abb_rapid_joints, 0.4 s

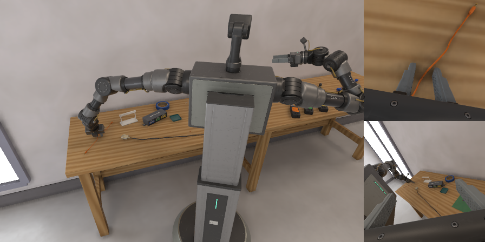R joints 37 69 7 138 -45 37 -64, 354 -224 560, 15 97 -19, 97 -19 -18, 110. L joints 34 82 -143 58 44 5 -48, 178 826 17, 47 18 -86, 36 -93 0, 31. Torso joints 832. Base. Camera -942 35 1007, 81 15 -57, 19 -98 0
T_ROB_R: MoveAbsJ [37.2,69.5,7.4,137.9,-44.8,37.0,-63.7], vmax, fine, tool0;
T_ROB_R: g_MoveTo 110.0;
T_ROB_L: MoveAbsJ [34.4,82.4,-143.1,57.7,44.4,4.8,-47.5], vmax, fine, tool0;
T_ROB_L: g_MoveTo 31.5;
Set_torso [831.7];
Set_base [0.0,0.0,0.0];

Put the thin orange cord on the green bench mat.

T_ROB_R: MoveAbsJ [37.4,69.4,7.2,137.9,-44.9,36.9,-63.8], vmax, fine, tool0;
T_ROB_L: MoveAbsJ [34.0,82.2,-143.0,57.3,44.6,4.7,-47.2], vmax, fine, tool0;
T_ROB_L: g_MoveTo 0.4;
